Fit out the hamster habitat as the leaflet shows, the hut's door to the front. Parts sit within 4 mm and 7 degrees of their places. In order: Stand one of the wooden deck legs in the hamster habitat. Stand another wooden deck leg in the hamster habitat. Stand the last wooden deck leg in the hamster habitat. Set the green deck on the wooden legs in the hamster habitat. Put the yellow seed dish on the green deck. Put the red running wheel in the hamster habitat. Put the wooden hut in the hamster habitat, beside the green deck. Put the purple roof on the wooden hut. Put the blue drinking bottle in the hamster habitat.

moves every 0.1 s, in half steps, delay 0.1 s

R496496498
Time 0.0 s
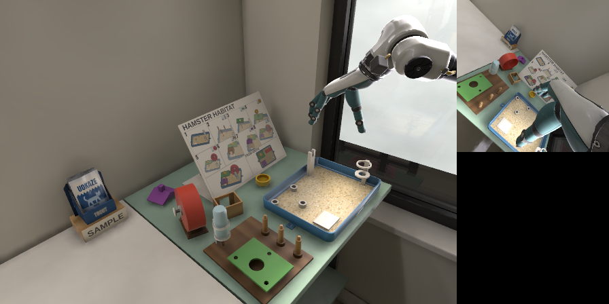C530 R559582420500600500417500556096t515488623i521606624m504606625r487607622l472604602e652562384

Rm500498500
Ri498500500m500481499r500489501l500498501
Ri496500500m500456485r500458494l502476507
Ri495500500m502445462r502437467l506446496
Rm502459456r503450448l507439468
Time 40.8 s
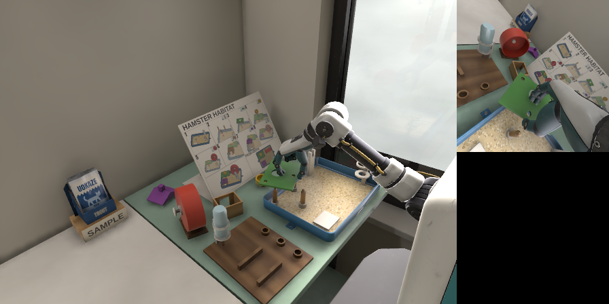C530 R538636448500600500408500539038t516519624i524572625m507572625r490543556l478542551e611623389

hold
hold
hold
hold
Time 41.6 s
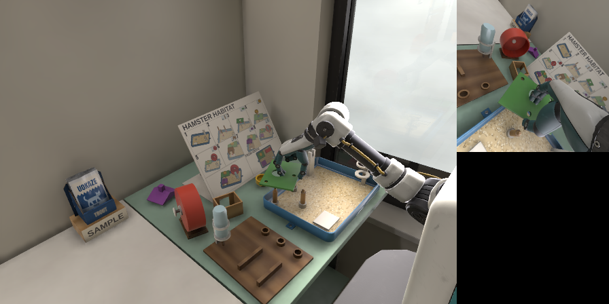C530 R539636448500600500408500539038t516519624i524572625m507572625r490543556l478542551e611623389

R537502509500526500500
R543520510500532500500
R537536511500534500500
R527542506502532500500
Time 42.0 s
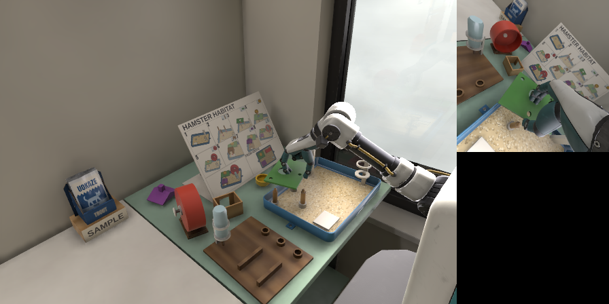C530 R545637450500600500414500552038t516519624i524572625m507572625r490543556l478542551e618621388

R514542503502528500500
R506538499500522500500
R502528500500518500500t500526493
R500520498500512500500
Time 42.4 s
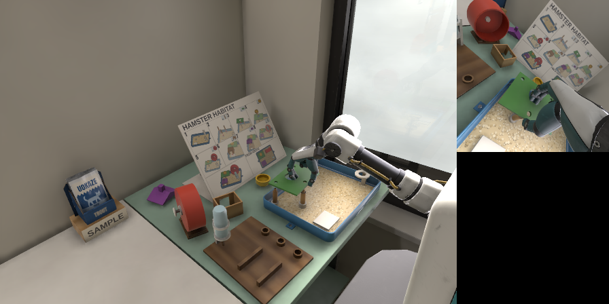C530 R548646451500600500426500568038t516519624i524572625m507572625r490543556l478542551e619626381

R500510498502508500500
R500502498
hold
hold
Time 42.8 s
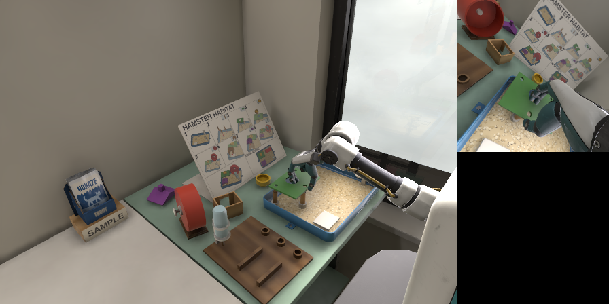C530 R548649451500600500430500571038t514519624i524572625m507572625r490543556l478542551e618627380

hold
R496498498500502500500
R494500501500504498500
R494504499t503526493
R496508498
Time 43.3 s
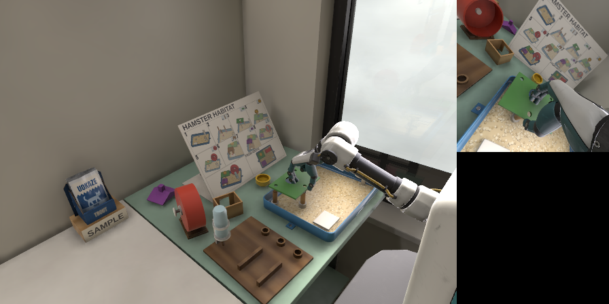C530 R548649452500600500431500572038t514519624i524572625m507572625r490543556l478542551e616628379

R500510498
R500512498
R500512498
R498512498
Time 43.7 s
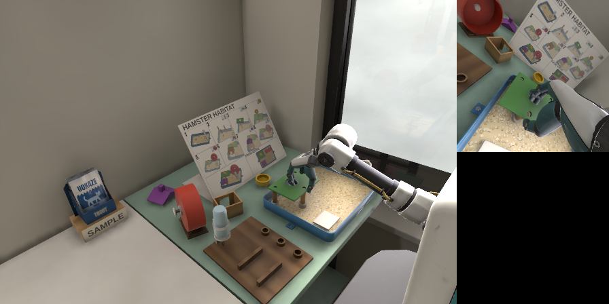C530 R548652452501600500431500573038t515519624i524572625m507572625r490543556l478542551e615629378

R498510498
R498508498
R500504498
hold
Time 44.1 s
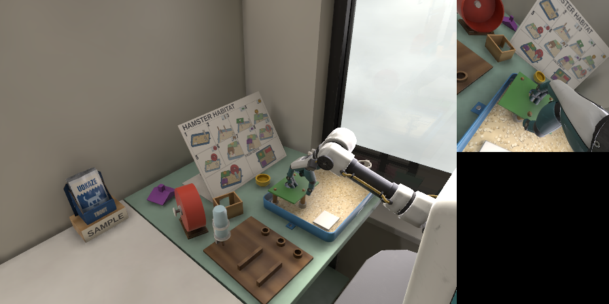C530 R548654452501600500431500572038t515519624i524572625m507572625r490543556l478542551e615629377

hold
R500498498t502514498i499493499m500494499
R500496498t500499500i500499500m500499500
R500494498t500498500i500502500m500502500
R498492498t500496500i500504500m500504500
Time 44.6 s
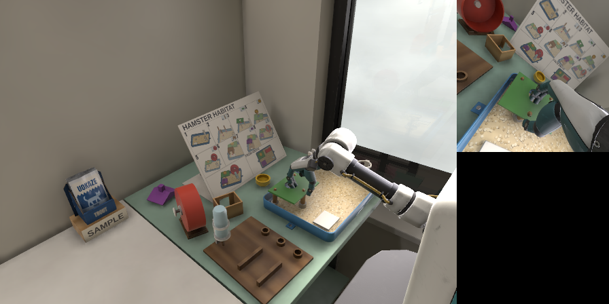C530 R548654452501600500431500572041t515517625i524573626m507573626r490543556l478542551e615629377

R498476498t500491500i500511500m500510500r500499502l500499501
R496458502t500480500i500521500m500521500r501497503l501497503
R482446520500504500500t500483500r500498506l500499504
R462446544500510500500t500490499r500499504l500499503
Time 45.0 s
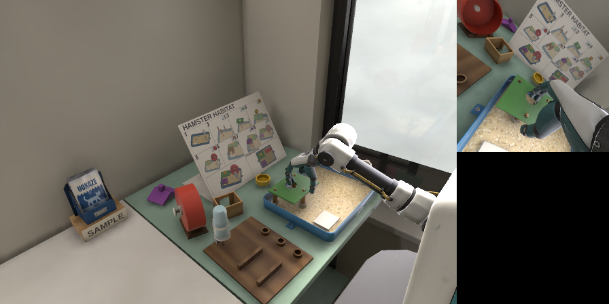C530 R547648453501600500432500573078t514500625i524592626m507592626r490540559l478540553e614628380

R440458572500518500500l501499506
R430474587500520500500r500500502
R422494594500520500500t501500500r500500502
R423508596500520500500r500500502
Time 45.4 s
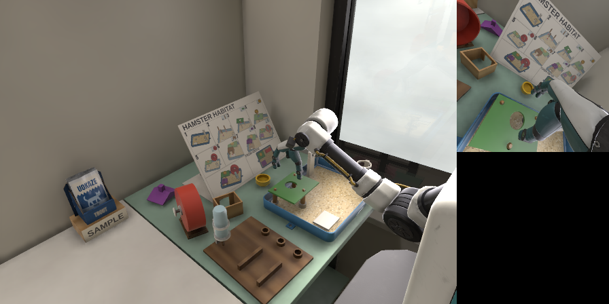C530 R535643468500600499441501581083t515498624i524595626m507595625r490540563l479539559e590625388

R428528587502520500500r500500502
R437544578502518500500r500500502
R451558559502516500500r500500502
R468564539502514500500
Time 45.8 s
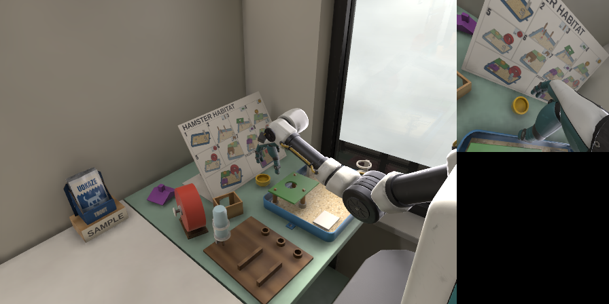C530 R523649482500600498450502586083t515498624i524595626m507596625r490540565l479539559e574617392

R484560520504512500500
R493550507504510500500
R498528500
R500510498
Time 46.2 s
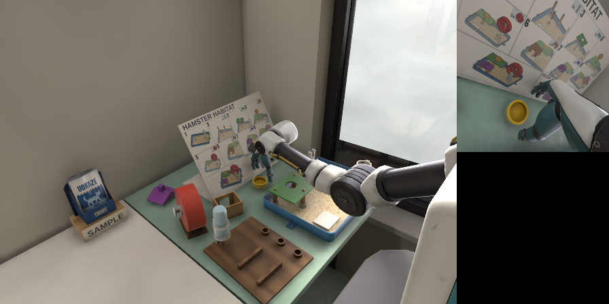C530 R520661487501600499456501590083t515498624i524595626m507596625r490540566l479539559e566613393

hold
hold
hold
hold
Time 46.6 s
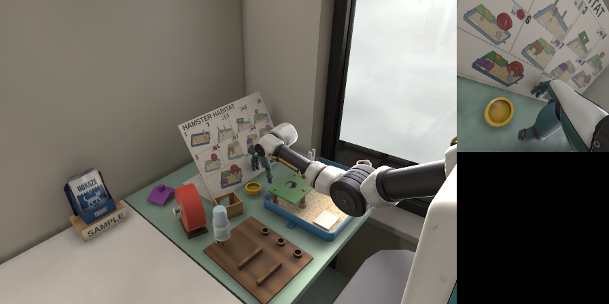C530 R520661487500600500457500590083t515498624i524595626m507596625r490540566l479539559e566613393

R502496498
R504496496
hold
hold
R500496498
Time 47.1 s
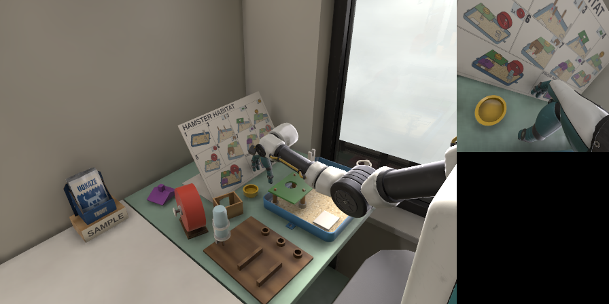C530 R520661487500600500457500590083t515498624i524595626m507596625r490540566l479539559e567613393

hold
R493492491500496500500
R484486475500490502500
R468480459500484502500
R457480444500478500500
R450480438500474500500
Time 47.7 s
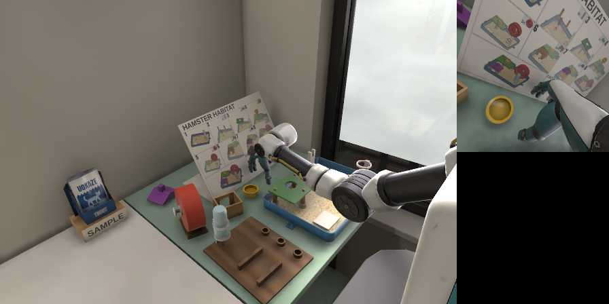C530 R515659481500600500448500586083t515498624i524595626m507596625r490540566l479539559e566616390

R456492442500474500500
R466502455500480500500
R477514470500484500500
R486516483500490500500
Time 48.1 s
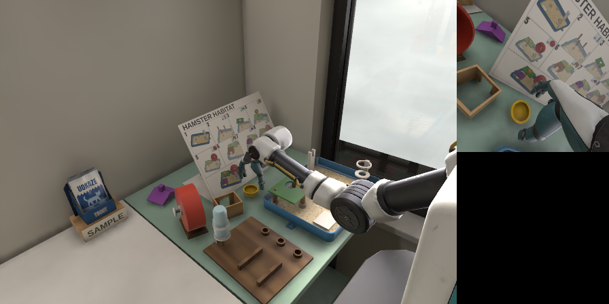C530 R509659472500600500438500578083t515498624i524595626m507596625r490540566l479539559e565619386

R495508492
hold
hold
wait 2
R502512498t500506500i500496500m500495500
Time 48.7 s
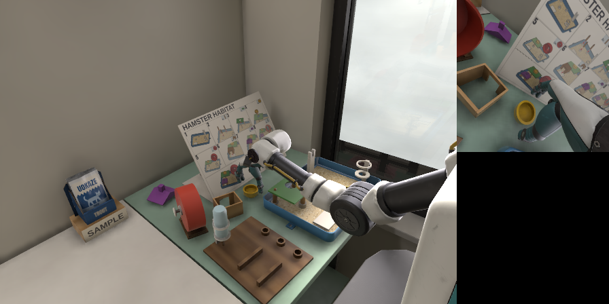C530 R508661471500600500435500576083t515498624i524595626m507596625r490540566l479539559e565619385

R502526498
R502530496t500506500i500496500m500495500
R500520496t500506500i500496500m500495500
Rt500506500i500496500m500495500
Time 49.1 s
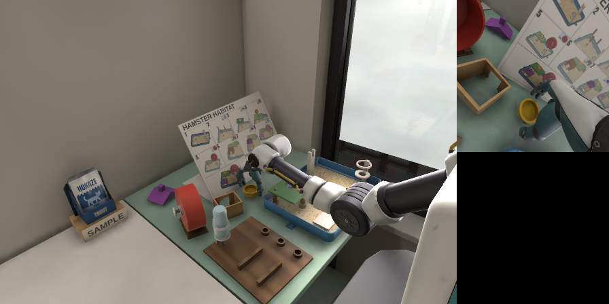C530 R508666471500600500435500576070t515505624i524590626m507589625r490540566l479539559e565620385

Rt500505500i500496500m500495500
Rt500505500i500496500m500495500
Rt499505500i500495500m500495500
Rt499505500i500496500m500495500
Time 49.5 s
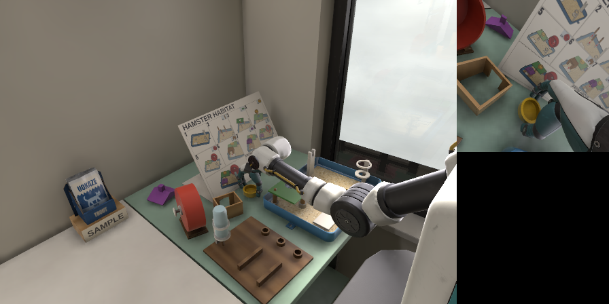C530 R508666471500600500435500576059t515511624i524585626m507584626r490540566l479539559e565620385

Rt500504500i500495500m500495500
Rt500504500i500495500m500495500
R500496498t500499500i500495500m500500499
Ri500499500
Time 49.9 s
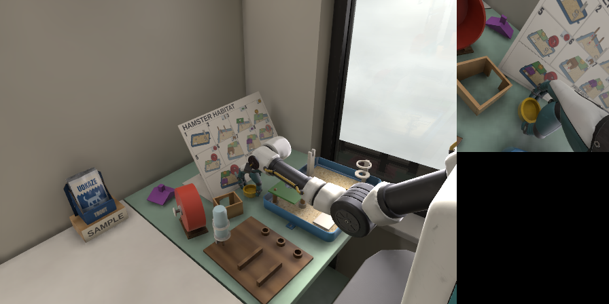C530 R508666471500600500435500576052t515513624i524580626m507580626r490540566l479539559e565620385

Rt500505500i499499500m500497500
Rt501511499i499497499m500494499r500500498l500501498
Rt501513499i499495499m499493499r500500497l501500497
Rl501500497
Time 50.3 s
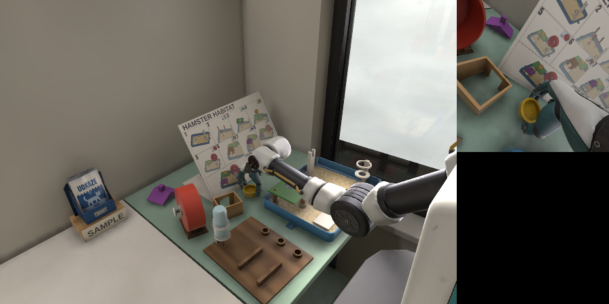C530 R508666471500600500435500576051t515514624i523579625m507579625r490540565l479539558e565620385

R500488498t501512499i500494500r500500497l501500497
R500472498500498500500m500493499r500500497
R504450496500494502500t500512499l500500498
R511428493500488502500r500500497l500500498
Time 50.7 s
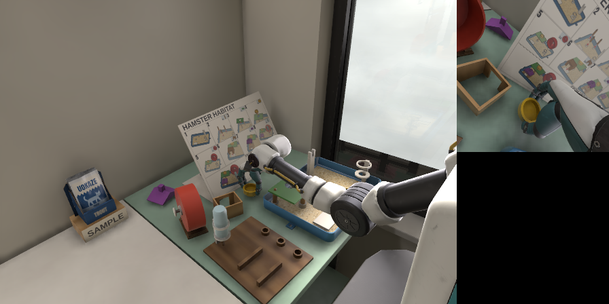C530 R508662471500600500434500575050t515514624i524579626m506579625r490540561l479539555e565620385

R527416487500484500500
R546412482500482500500r500501497l500501498
R568422474500480500500
R585438468500478500500
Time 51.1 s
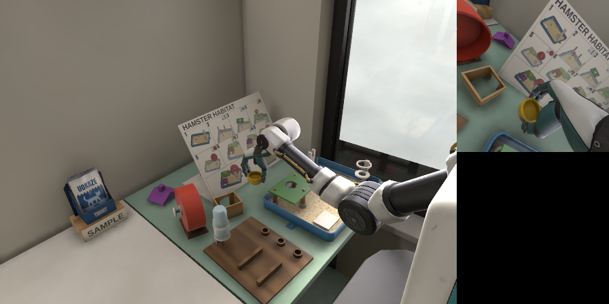C530 R514649469499600500427499569050t515514625i524579626m506579625r490540558l479540553e570621387

R593458463500478500500r499501499l500501499
R595476463498480500500
R587492466498482500500
R574506471498484500500r500502499l500501499
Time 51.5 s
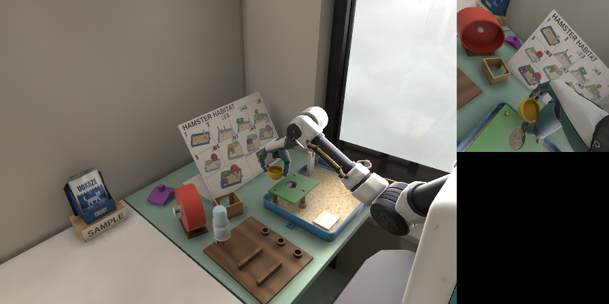C530 R531642463499600500419499558050t515514625i524579626m506579625r490541557l478541551e589624389

R554516477498486500500
R535520485500490500500
R519516490500494500500
hold
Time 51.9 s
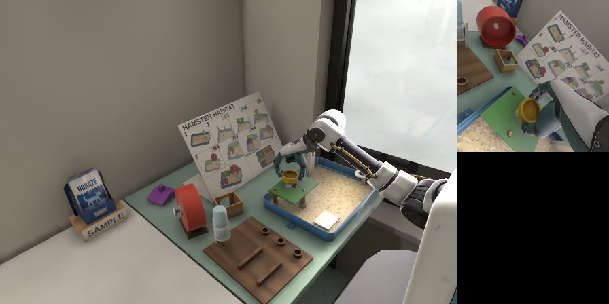C530 R541646459499600500414499551050t515514625i524579626m506579625r490543556l478542551e608623388

hold
hold
R498500498500500498500
R498502496
R498506496
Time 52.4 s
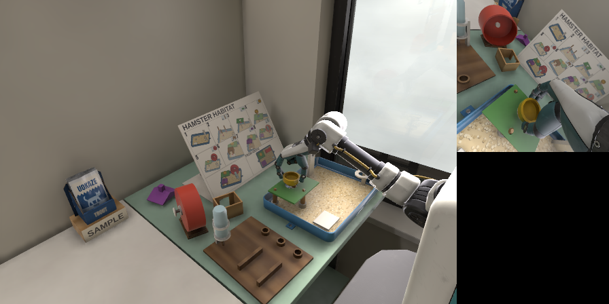C530 R541646459499600500414500551050t515514625i524579626m506579625r490543556l478542551e608623388

R500508496
R500512498
R500514498
R500516498
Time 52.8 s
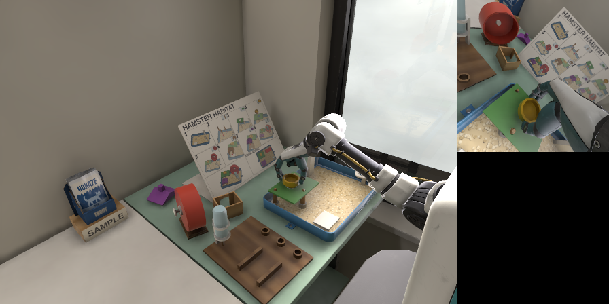C530 R541649459500600499414500550050t515514625i524579626m506579625r490543556l478542551e608624387

R500514498
R500508498
hold
hold
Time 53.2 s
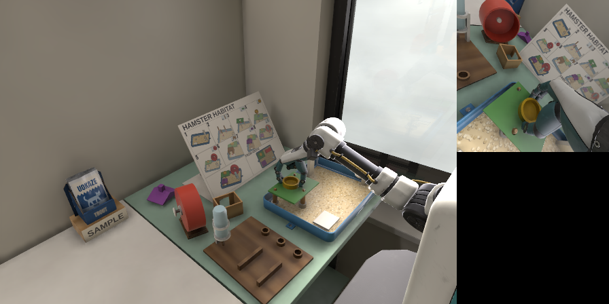C530 R541651459500600500414500550050t515514625i524579626m506579625r490543556l478542551e607625386

R500500498t500509499i499496500m500495499
R500498498t500503500i500499500m500498500
R500496498t500499500i500501500m500501500
R500494498t500497500i500503500m500503500
R500482498t500495500i500505500m500505500
R500468498t500488500i500512500m500512500r500498504l500498504
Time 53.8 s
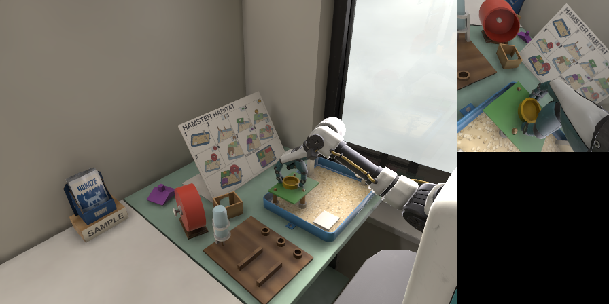C530 R541651459500600499414500550057t515511625i524582626m506582625r490543556l478542551e607625387

R500456498t500491500i500510500m500510500r500499503l500499503
R500456498r500498507l501498506
R500470496r500500504l501499503
Rt501500500r500500504l500500503
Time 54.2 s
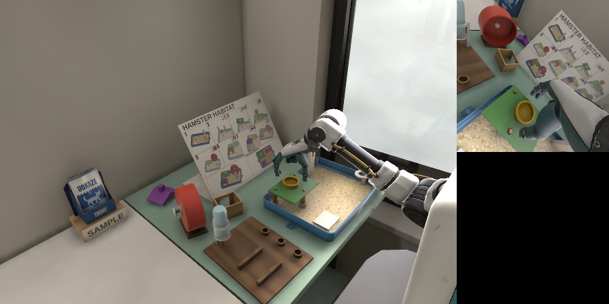C530 R541644459500600500414500550075t514502625i524592626m506592625r490541561l478540556e608623389

Rr500500502l500500502
R500496498r500500502l501499502
Rl501499502
Rr500499501
R496494498t500505500i500496500m500494500r500499501
R484478498499504506500t500511500i500490500m500488500r500499501
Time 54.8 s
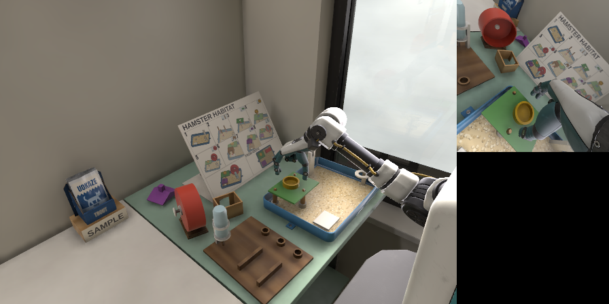C530 R541643459500600500414500550073t515503625i524591626m506591625r490540565l479539559e608623389

R464464497495510513500t500511500i500490500m500488500
R435458496490514523500t500510500i500490500m500488500
R409466496488518527500t500510500i500489500m500495500
R393476496487518529500t500509500i500495500m500495500
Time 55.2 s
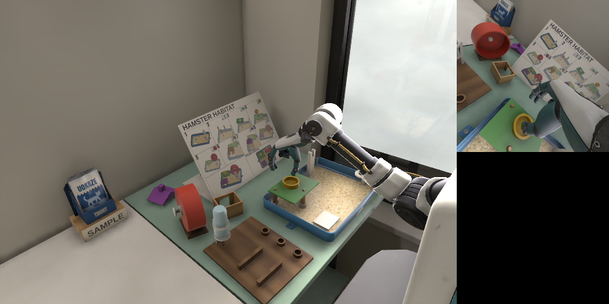C530 R532638459490599496417494556049t515515625i524579626m506577626r490540566l479539559e603623390

R387484494487520529500t500503500i500495500m500496500
R389490494487520531500t500499500m500499500
R389496494489520531500t500503499i500495499m500497499r500500499
R389500494489520531500t499500500i500499500m500499500r500500501
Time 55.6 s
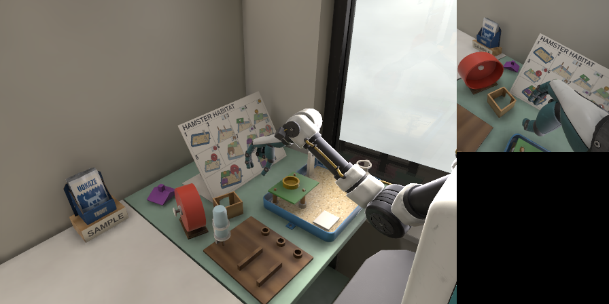C530 R508635458467594489429483569038t515520625i524572626m506573625r490540566l479539559e583625386

R389506494487520529500t500505499i500498499m500497499r500500499
R391508492487520529500t500501500i500501500m500500501r500500501
R391514492489520531500
R393518492489520531500m500501500
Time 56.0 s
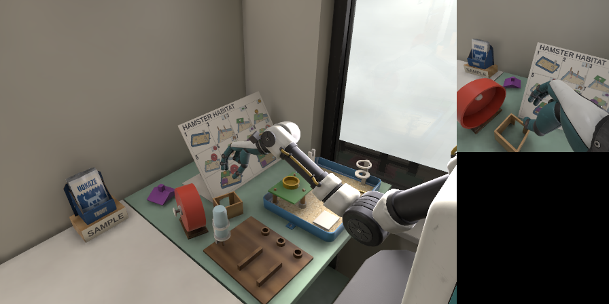C530 R489637457451586486441478577034t515523624i524571625m506571625r490540566l479539559e571624382

R397522492489518529500t500499500
R411524492490516525500
R425526491492514523500
R445526493494512517500
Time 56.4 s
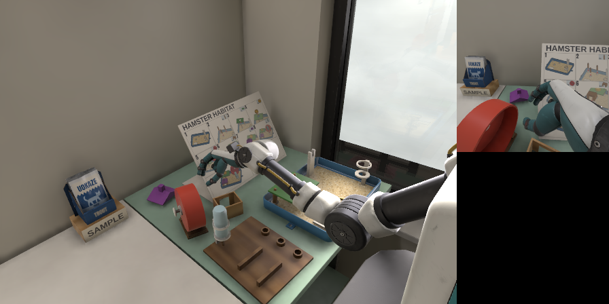C530 R468642456433573487455475586035t515522624i524572625m506572625r490540566l479539559e558621377

R463522493495510513500
R482512496
R493504495500502504500
hold
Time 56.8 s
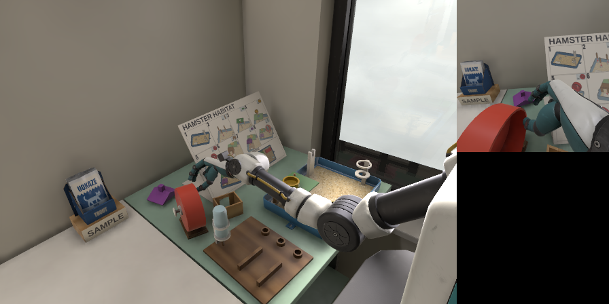C530 R462645456428569488461474588036t515522624i524572625m506572625r490540566l479539559e555620375

hold
hold
R479508492t500505500i500495500m500496500
R458516486
R452518482i500495500m500496500
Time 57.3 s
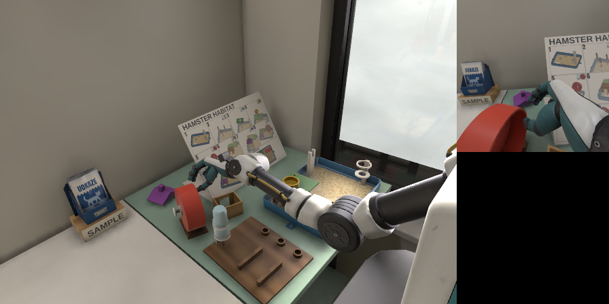C530 R462646455428568488461474588034t515522624i524571625m506571625r490540566l479539559e554620375

R465512487t500503500i500495500m500496500
R483504492t500503500i500495500m500496500
Rt500503500i500495500m500496500
Rt500504500i500495500m500496500
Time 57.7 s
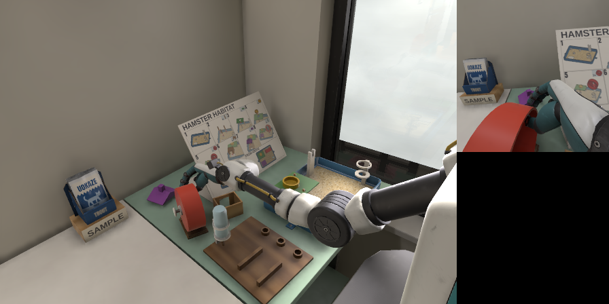C530 R454649453428568488461474588022t515528624i524564625m506566625r490540566l479539559e549616375

Rt500504500i500495500m500496500
Rt500504500i500495500m500496500
Rt500504500i500495500m500495500
Rt500504500i500495500m500496500
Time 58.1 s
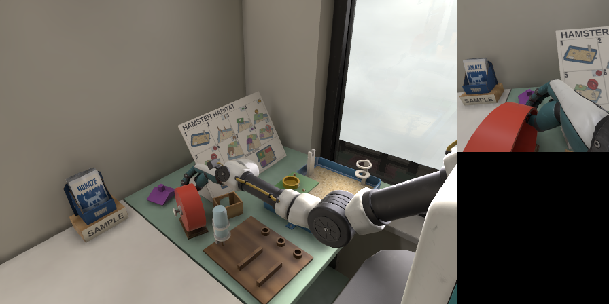C530 R454649453428568488461474588012t515532624i524558626m506561625r490540566l479539559e549616375

Rt499504500i500494500m500495500
Rt499504500m500495500
Rt500504500m500495500
Rt500501500i499497499m501500500
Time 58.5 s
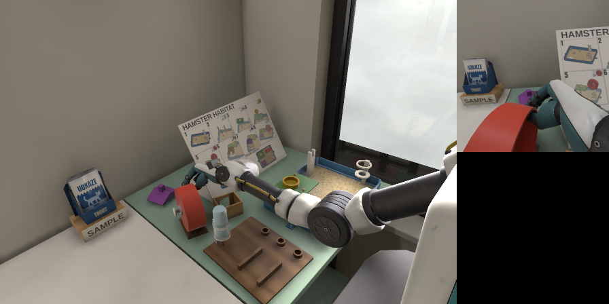C530 R454649453428568488461474588002t515536625i524552626m506554625r490540566l479539559e549616375

Rt501510497i498493498m500497498r500500498l500500499
Rt502519492i497489495m499494495r500500497l500500498
Rt503525489i496486494m499490495r500500497l501500497
Rm499492496r500500497
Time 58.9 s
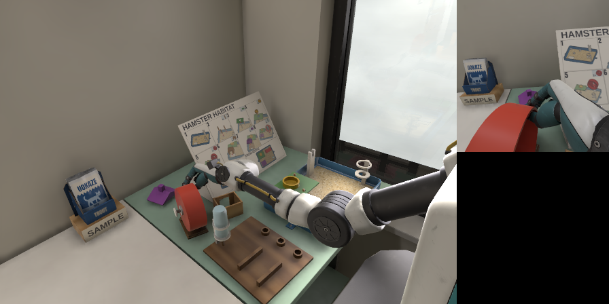C530 R454649453428568488461474588000t515538624i524551626m506552624r490540565l479539558e549616375

R500488498i495485494m499491496r500500497l501501497
R500470498t502523490r500500497
R508448499498504498500r500500497l500500498
R524430502494510497500r500500497l500500498
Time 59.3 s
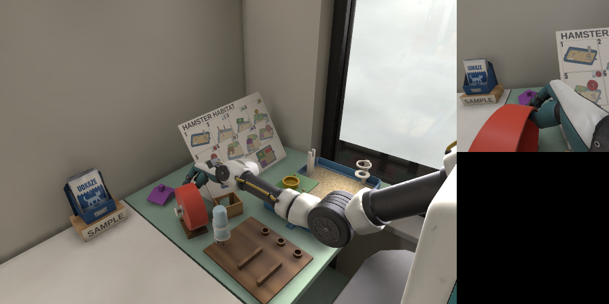C530 R454646453428569488461474588000t514539624i520550626m505551624r490540561l479540555e549617375

R551428507487518493500
R580436515485526491500
R604450520483532490500r500501498l500501498
R615460523483534490500
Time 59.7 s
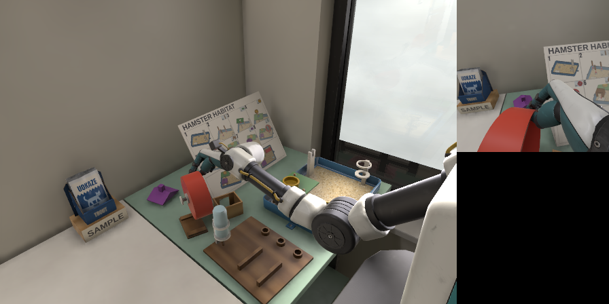C530 R463636455430571491469481593000t513538624i520550625m505551624r490540559l479540553e552620373

R617466525483534490500
R615470525487534489500r499501499l500501499
R615474523489534491500
R617476523491534491500
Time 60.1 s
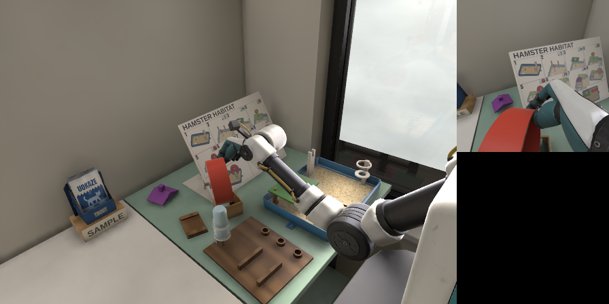C530 R487629461434575500493493600000t513538624i520550625m505551624r490541557l478541551e563626374

R619480523491534491500r500502499
R617480525493534493500
R617482525495534492500
R617482525497532492500
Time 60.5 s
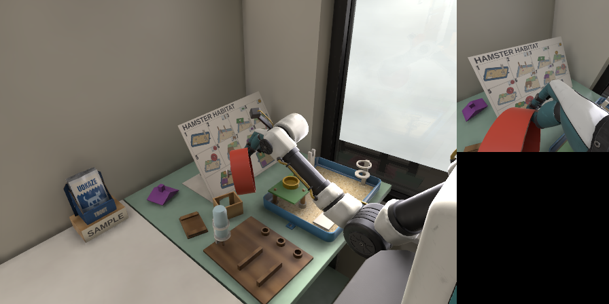C530 R507626466438578510512498599000t513538624i520550625m505551624r490543556l478541551e572628376

R617484525501532492500
R617486525503530494500
R615488523504530496500
R613488526506528495500
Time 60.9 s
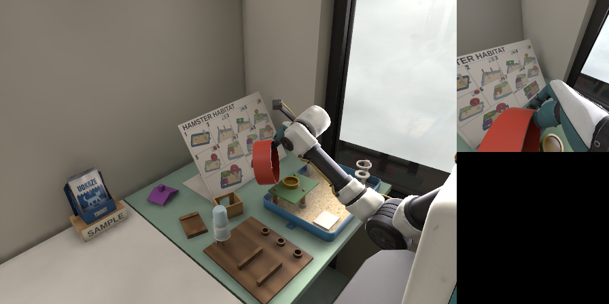C530 R529624472445581522533497594000t513538624i520550625m505551624r490543556l478541551e587629381

R613492526508528495500
R615492527510526497500
R613496528512526499500
R615496529514524499500
